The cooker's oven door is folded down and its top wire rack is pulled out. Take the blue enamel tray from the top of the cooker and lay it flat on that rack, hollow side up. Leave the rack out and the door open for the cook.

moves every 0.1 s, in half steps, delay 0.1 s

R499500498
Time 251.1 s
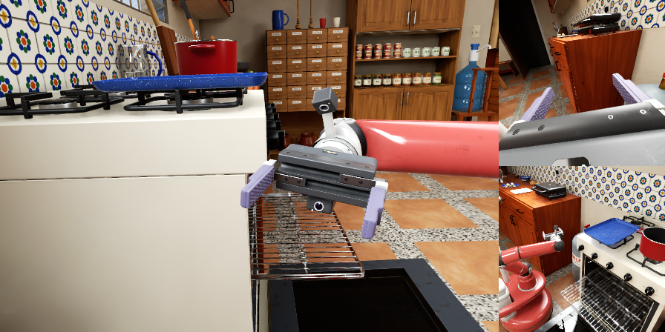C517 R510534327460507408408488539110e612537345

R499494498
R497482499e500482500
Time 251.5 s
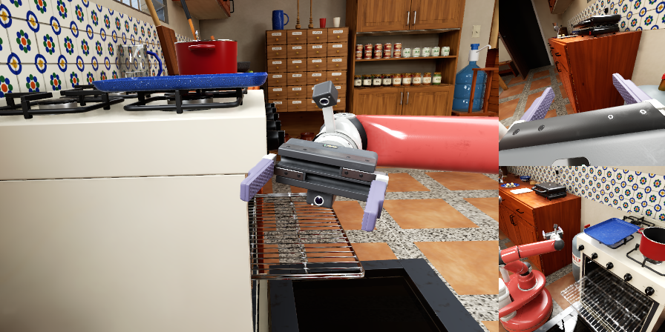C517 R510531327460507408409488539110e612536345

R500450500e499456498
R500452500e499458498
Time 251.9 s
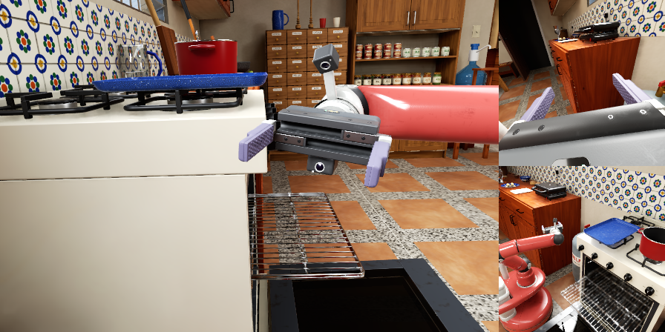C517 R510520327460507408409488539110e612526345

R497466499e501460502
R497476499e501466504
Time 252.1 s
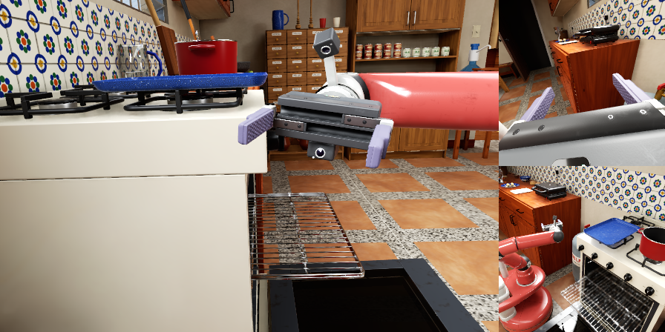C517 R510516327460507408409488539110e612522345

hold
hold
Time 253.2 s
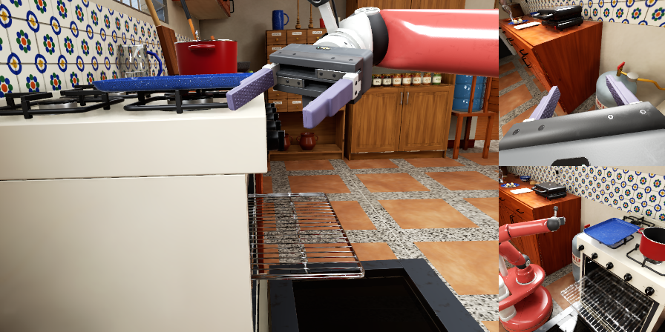C517 R500509341433536435427486567082e607508328

R442460603537568479500
R445458604534564482487
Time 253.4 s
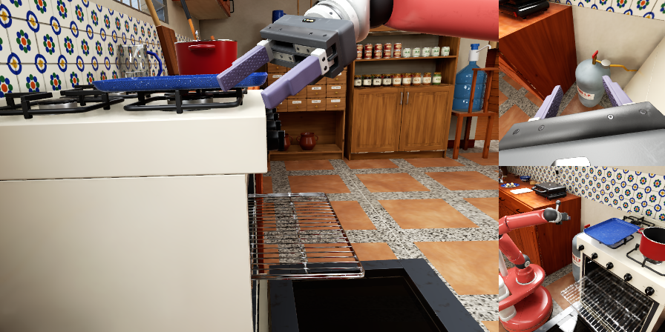C517 R494505352423550460445480581070e600503320

R444458602529558486500
R447458599524552490488
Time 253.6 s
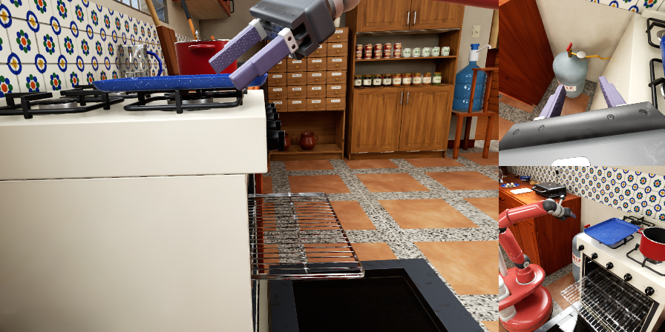C517 R489501364421560486464473589057e591499314

R447460599516544492500
R447466599511534496491
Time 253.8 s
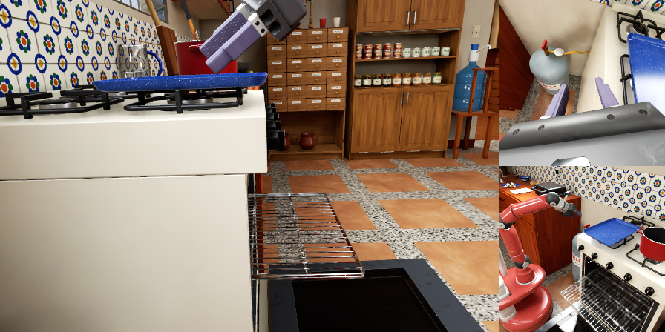C517 R483496374423564507480466592045e580497312

R446482595506526498500
R450496587502520499494
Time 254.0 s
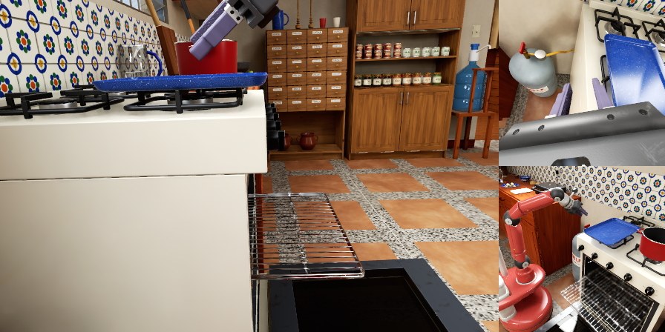C517 R479493382426564517490463592038e566496312

R460506569501514502500
R475510549499508503500
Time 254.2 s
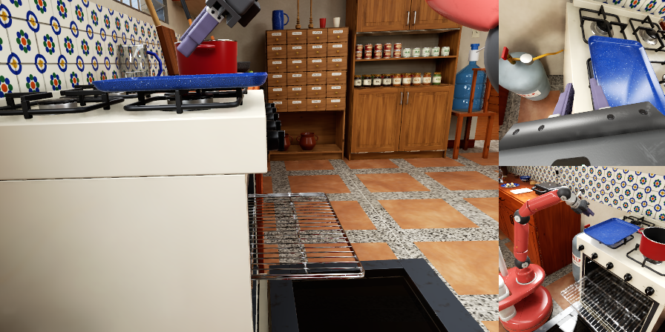C517 R471492395429565526499462592030e551498315

R490506525
hold
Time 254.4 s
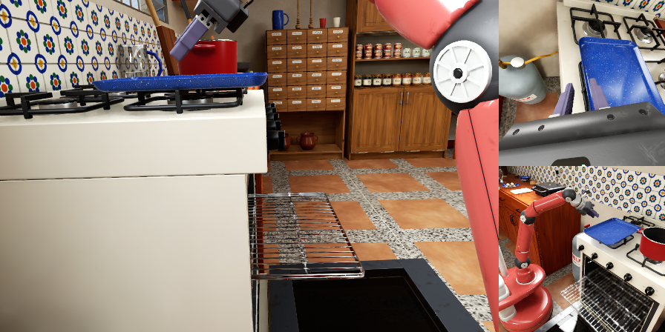C517 R469493399429565528502462592030e545500318

hold
hold
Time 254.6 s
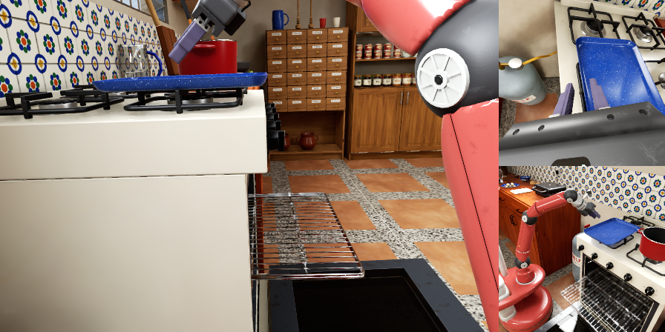C517 R468494402429565528502462593030e544500319

hold
hold
hold
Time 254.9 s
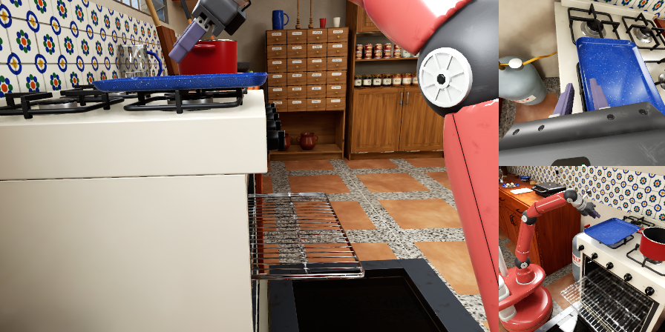C517 R468494401429565528502462593030e544500318

R504496499
hold
hold
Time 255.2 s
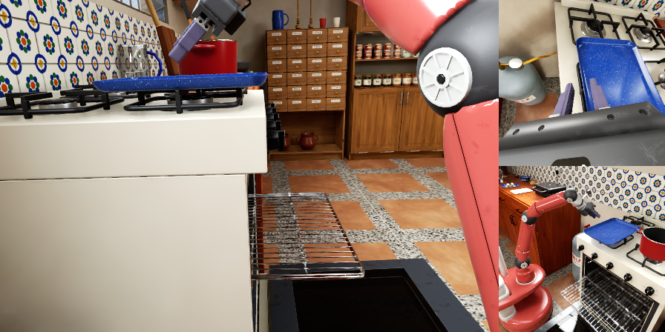C517 R468494401429565528502462593030e544500318

hold
R502520506500500500496
R504540511500500500493
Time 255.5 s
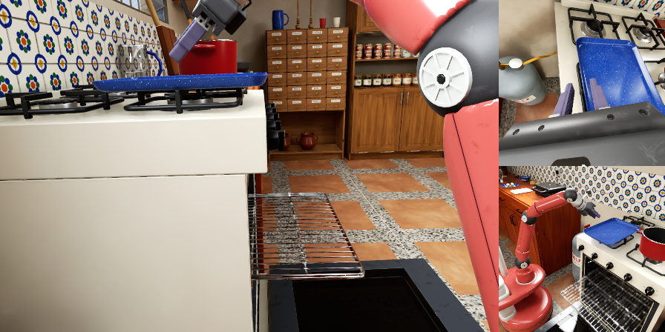C517 R468494401429565528502462593030e544500318

R505542513
R505536513
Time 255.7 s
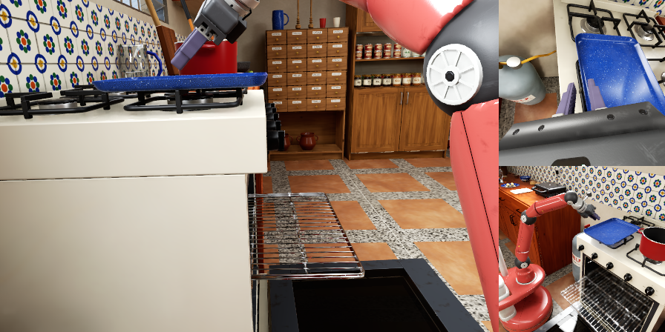C517 R468497402429565528502462593023e546500317

R502532512
R501526510
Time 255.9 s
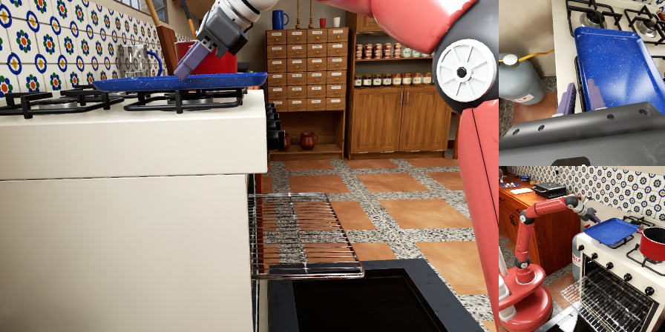C517 R468502404429565528502462593023e547499317

R502514506
hold
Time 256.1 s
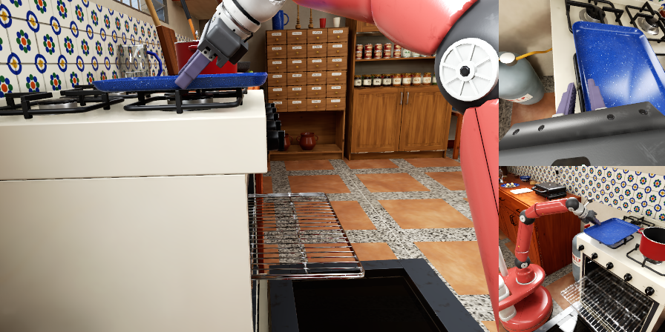C517 R468506406429565528502462593023e547499317

hold
R502498499500500500477
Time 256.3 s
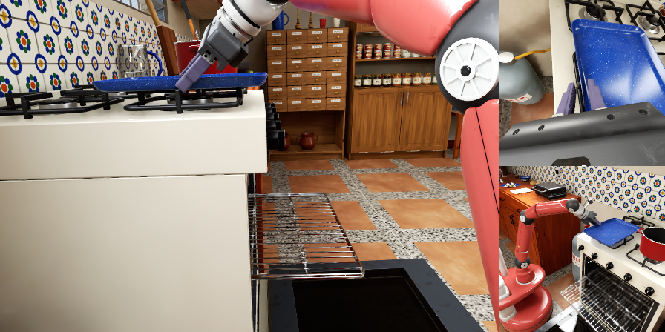C517 R468506406429565528502462593023e547499317

hold
hold
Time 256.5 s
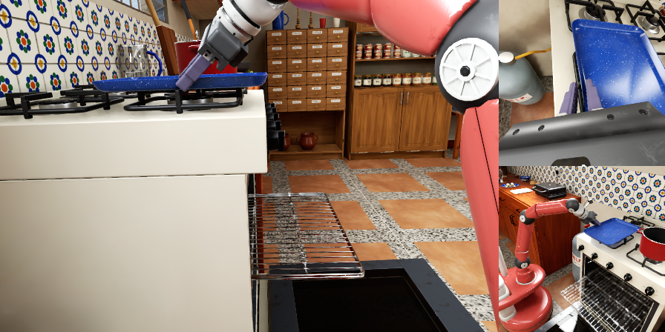C517 R468506406429565528502462593016e547499317

hold
hold
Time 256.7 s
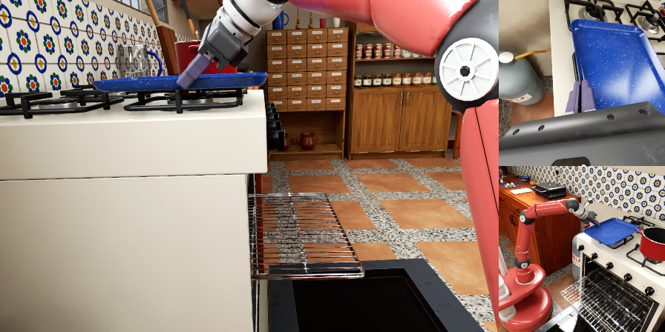C517 R468506406429564528503462593002e547499317

hold
R506482498503500501500
R508466499504500501500
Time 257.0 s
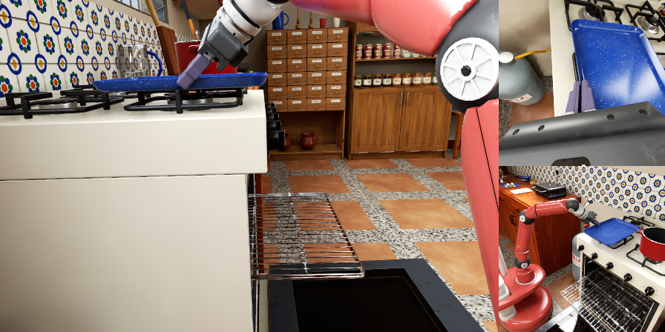C517 R468506406429564528503462593002e547499317

R515458501506500500500
R521464499507500502500
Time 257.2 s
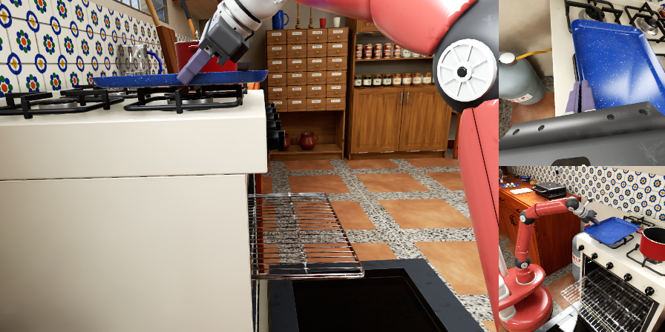C517 R469503406429565528502462593002e546500317

R516476499
hold
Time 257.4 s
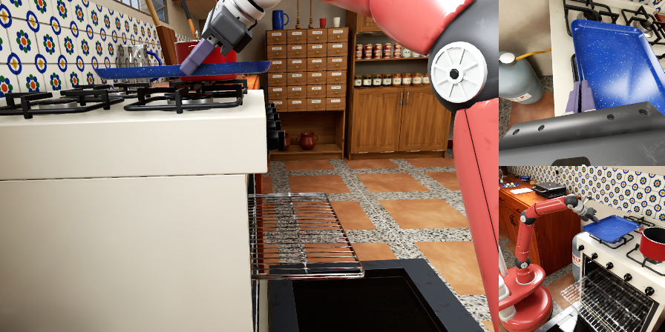C517 R471500406429564529502461592002e547499318

R500496500
R500496500504500501500
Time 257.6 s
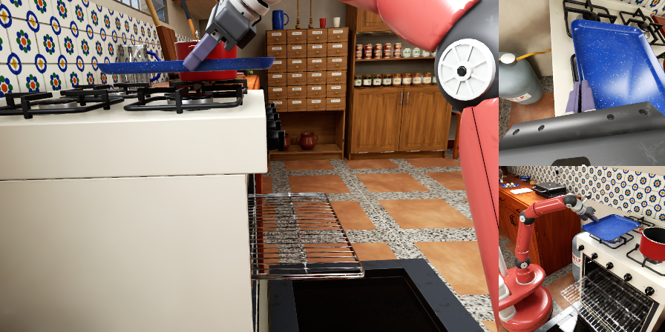C517 R472499406429564529503461592002e547499318

hold
hold
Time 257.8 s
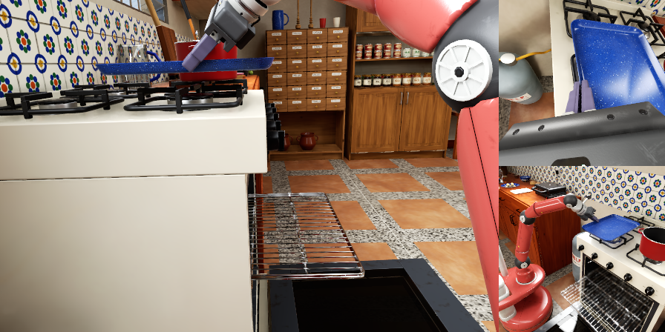C517 R471499406429564529502460592002e547499318

R527496499
R554496498
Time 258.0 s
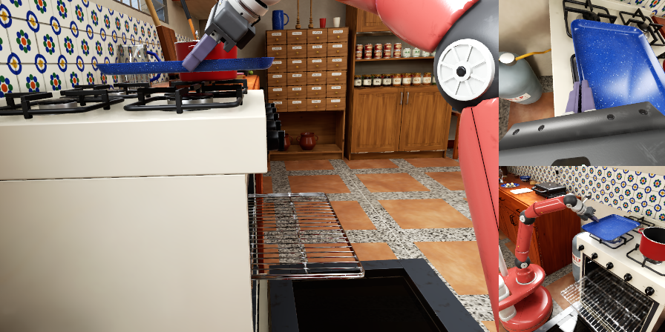C517 R471499406429564530503460592002e547499318

R582492497
R596496496504500501500
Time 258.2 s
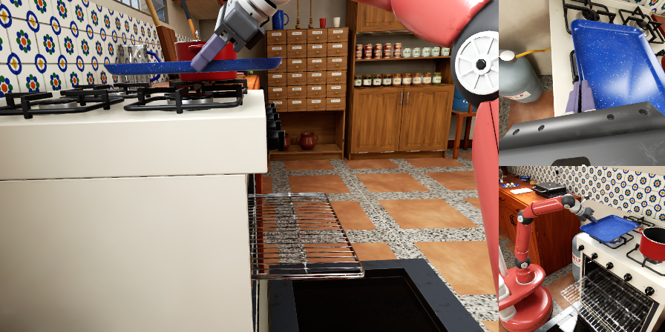C517 R477499406429564530503460592002e552498316

R607496497
R609496498
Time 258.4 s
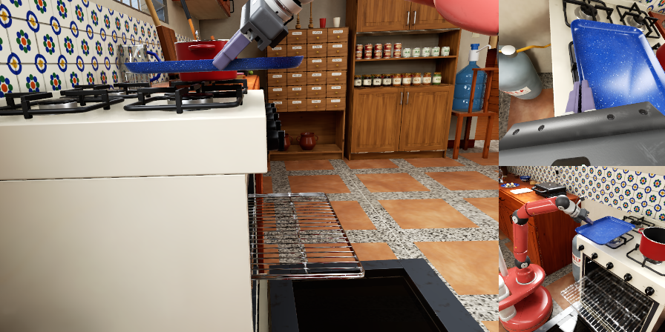C517 R484499405429564530503460592002e560497314

R609498498
R609498496e576504488
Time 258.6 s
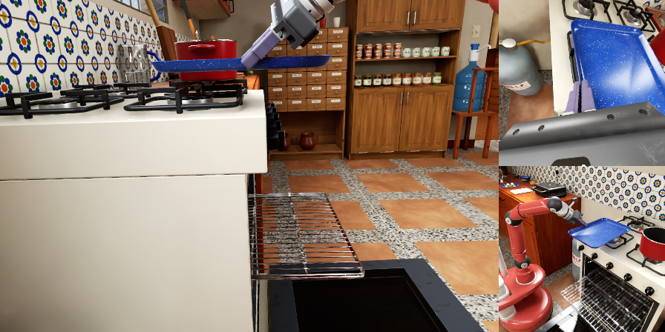C517 R496499405429563530503459591002e569496313

R609496496e571506490
R608496499e564508490
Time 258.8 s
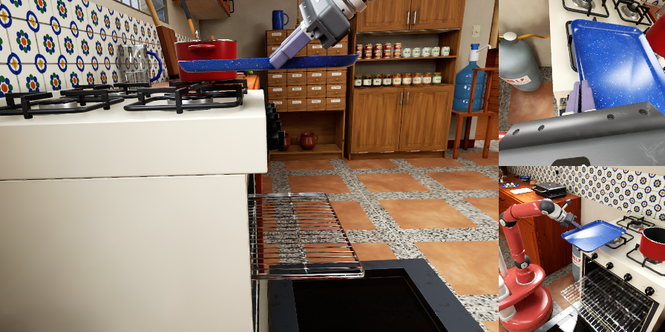C517 R511499405429563530503459591002e577497311

R608496499e558508490
R607498497e552508490
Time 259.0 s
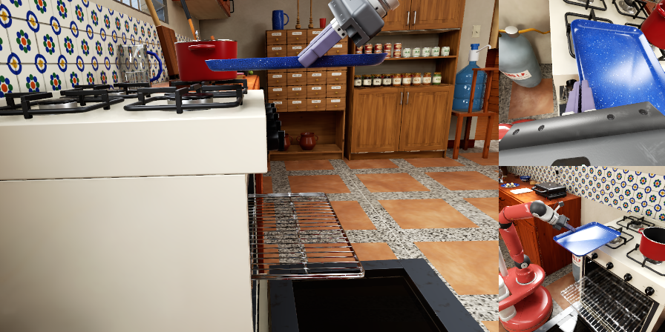C517 R523499404429563530503459591002e584498310

R607498497e548510492
R608502499e547510494
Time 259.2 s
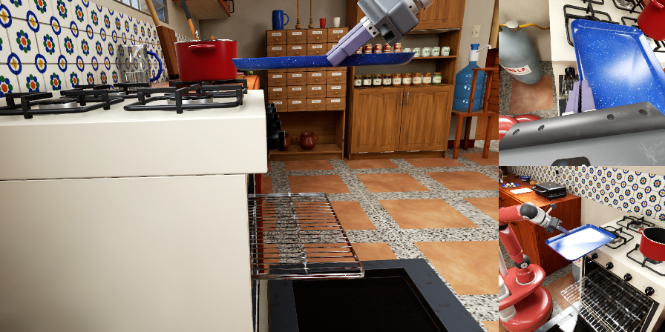C517 R535499404429563530502460591002e590499309

R599520506e546512497
R587542512e546514497
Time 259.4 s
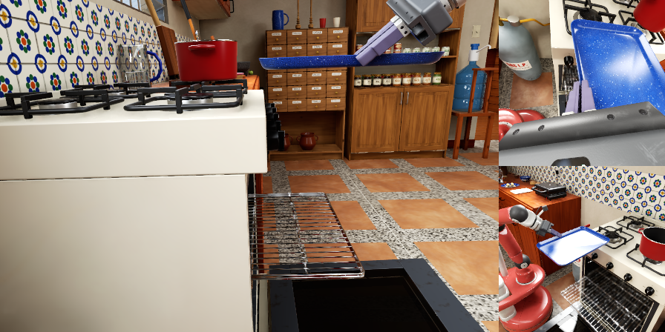C517 R547499404429563530502460591002e595500308

R559568518e540514494
R532590525e535512496
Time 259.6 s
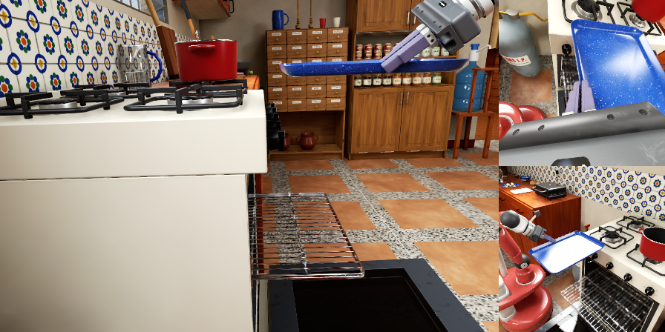C517 R555503405429563530503459591002e600502308

R510598528e526510502
R502600529e523508507
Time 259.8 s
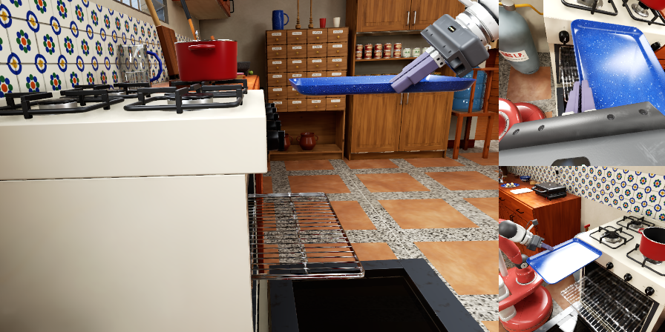C517 R561514408429563530503459591002e603503307

R501600527e524510513
R501600527e526512521
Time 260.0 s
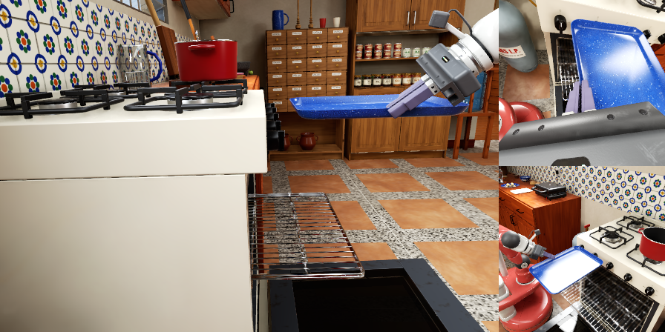C517 R562523410429563530502460591002e606504308

R500600530e528514526
R498600530e531518534
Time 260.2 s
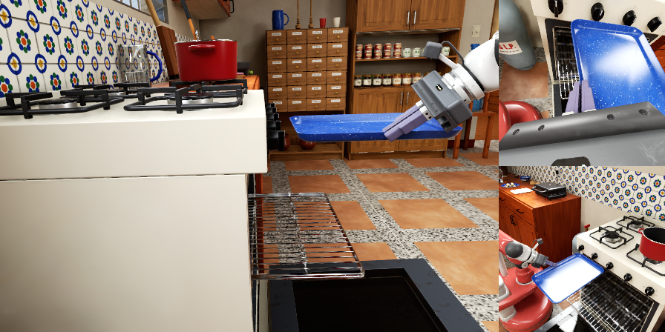C517 R562534413429563530502460591002e609505310

R492600530e531522540
R483598531e530524545
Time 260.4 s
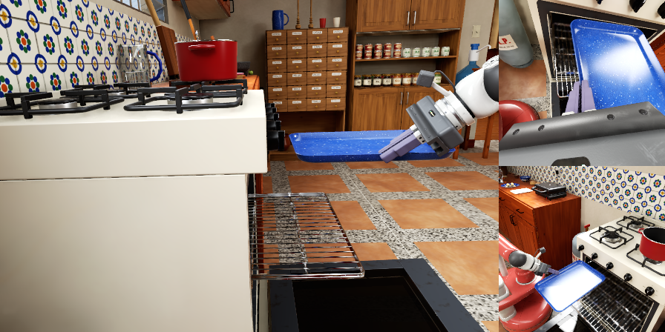C517 R562546417429563530502460591002e612507314

R469592532e527524552
R456586532
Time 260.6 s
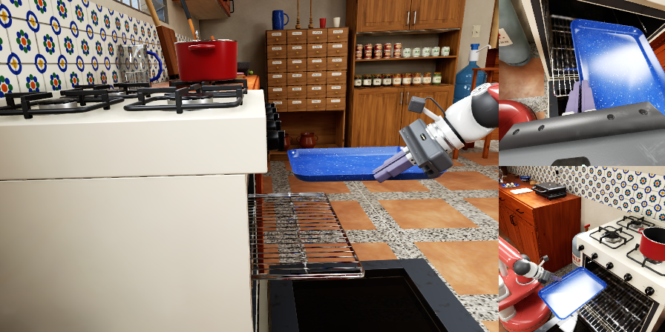C517 R560560421429563530503460591002e615510319

R442578533
R429568533
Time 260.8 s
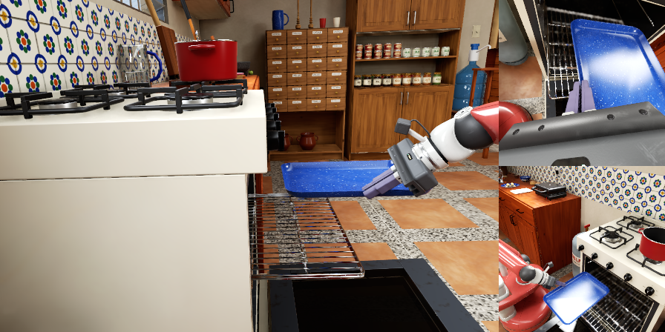C517 R556570425429563530503460591002e617512325

R416554531
R409544530
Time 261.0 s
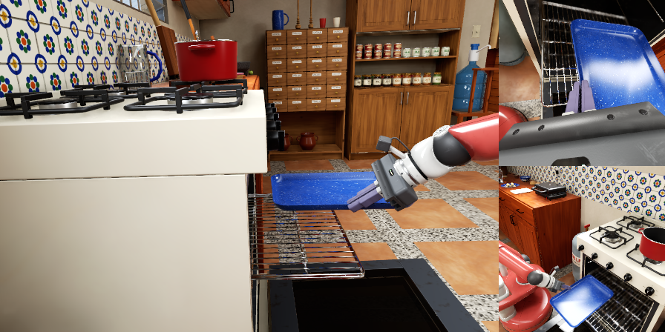C517 R551576428429563530503460591002e617514333

R402536530
R400532528
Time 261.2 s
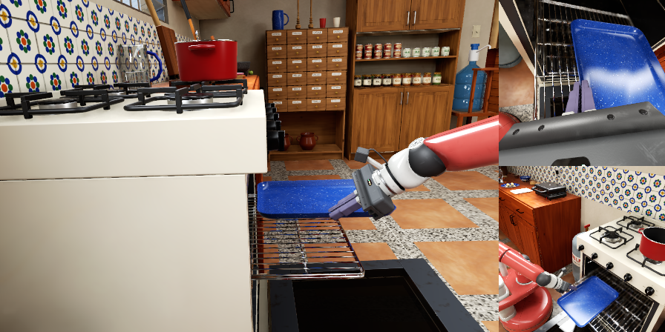C517 R539584432429564530503460592002e614516340

R398528529
R402528528
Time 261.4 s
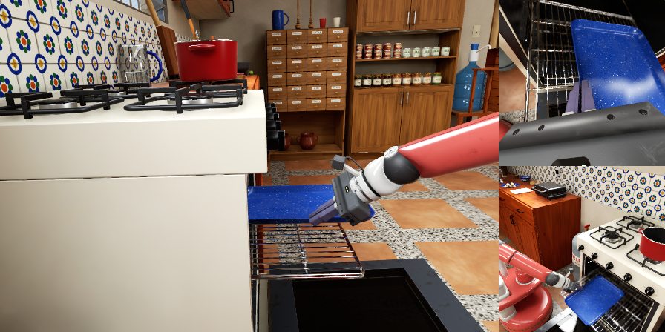C517 R528588435429564530503460592002e610518348

R413532524503500501500
R426536519
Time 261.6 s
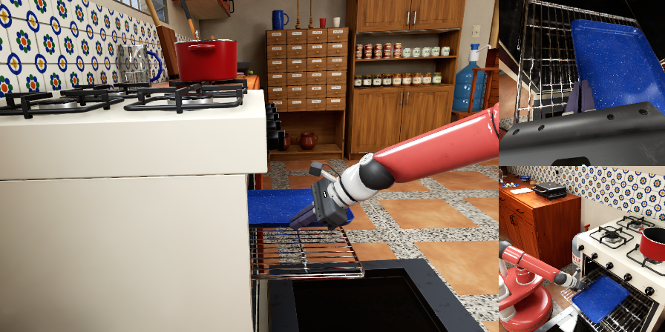C517 R517592438429564530502460592002e605519355

R454534514503500501500
R480530505
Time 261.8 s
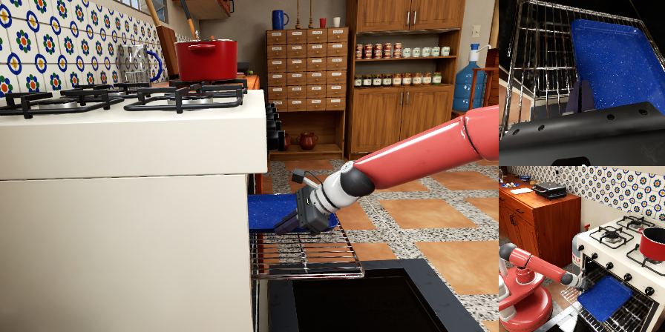C517 R509597441429564529502460592002e600522361

R496514501503500501500
R498502501
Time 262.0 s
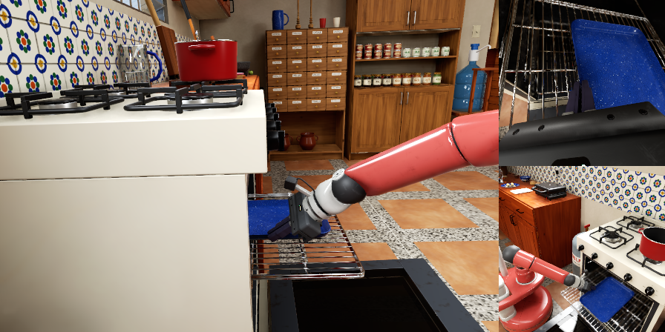C517 R507601441429564529502461592002e599524365

hold
hold
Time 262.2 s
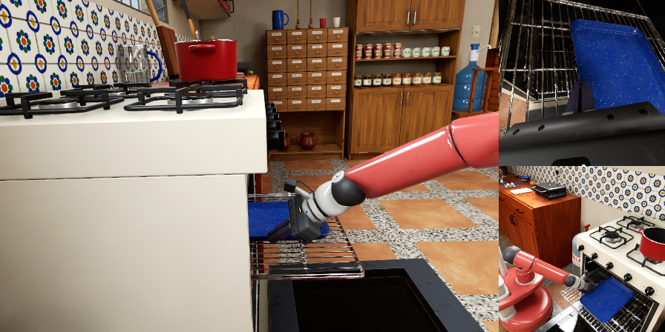C517 R507602441429564529502461592002e599525365

R498498501500500500511
hold
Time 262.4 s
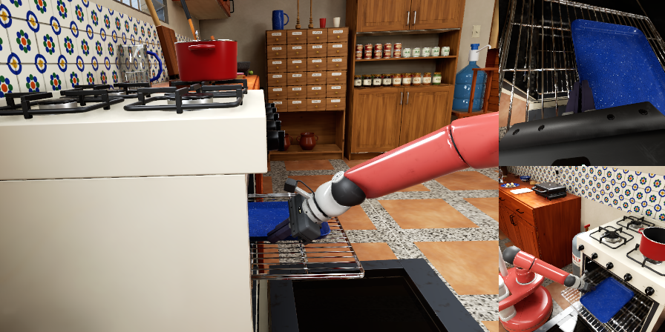C517 R507602441429564529502461592002e599525365

hold
hold
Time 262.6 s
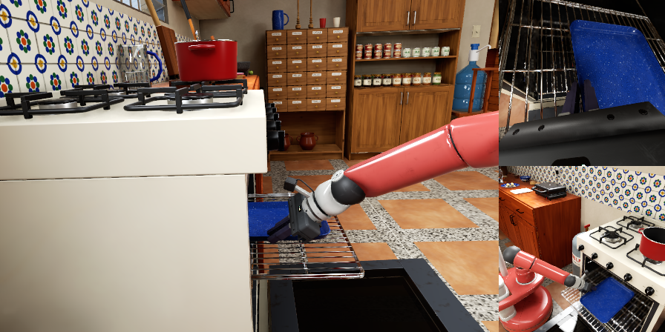C517 R507601442429564529502461592010e599525365

R499492492
R499476485
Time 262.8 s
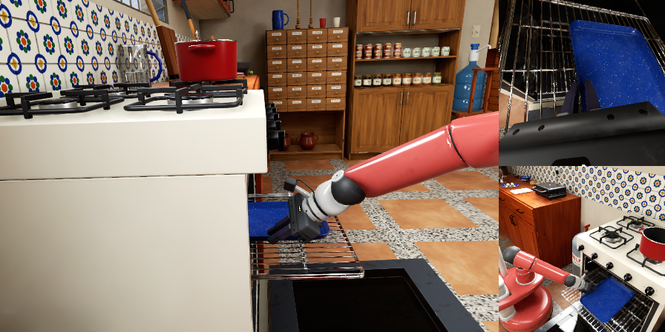C517 R507601442429564529502461592013e599525365

R509460482500500500512
R526452478
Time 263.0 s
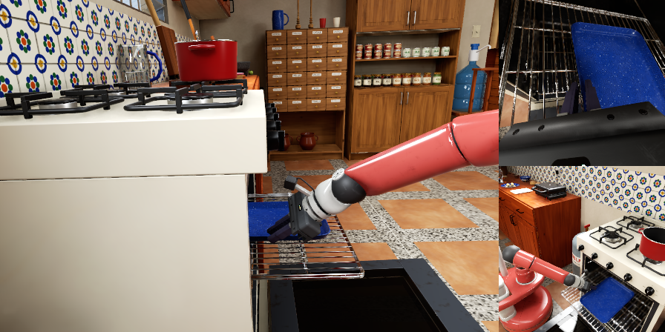C517 R507599440429564529502461592013e599523363

R550454478500500500532
R571460479
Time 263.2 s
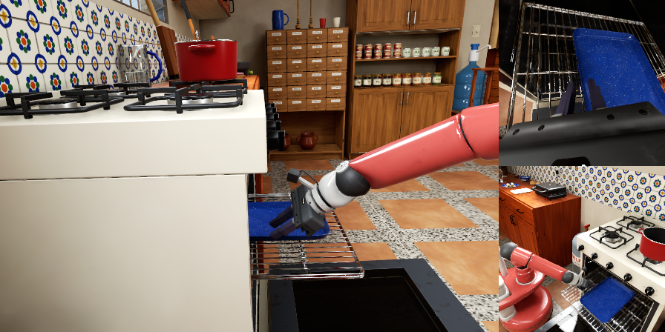C517 R508595439429564529502461592025e600520359

R585464481500500500537
R589466482
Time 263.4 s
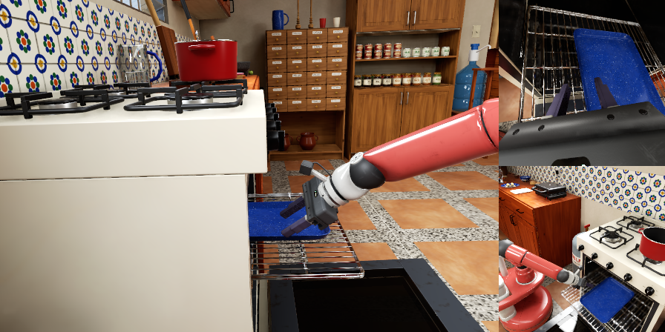C517 R517589436429564529502461592051e604517353

R585466483500500500534
R581468484
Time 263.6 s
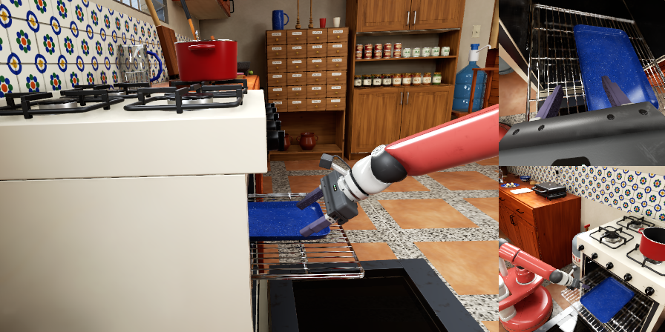C517 R527586434429564529503461592076e609516346

R569474486500500500519
R551480489
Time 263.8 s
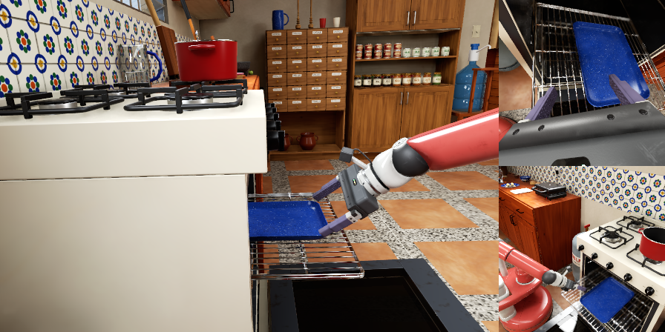C517 R536582432429564529503461592099e612515341

R529488492
hold
